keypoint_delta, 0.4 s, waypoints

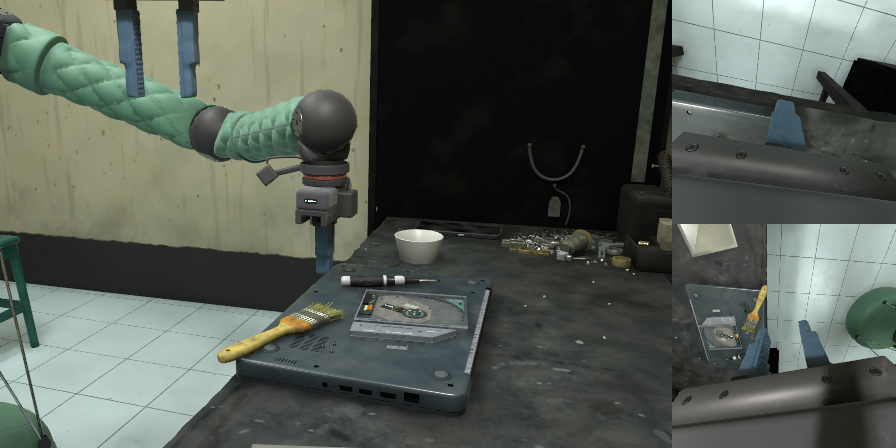R -157 6 551, 0 100 0, -100 0 1, 36. L -15 267 836, 0 100 0, 32 0 95, 0. Camera 292, 0 24 97, 100 0 0

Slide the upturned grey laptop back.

R500500500 L492486503513500539487500463
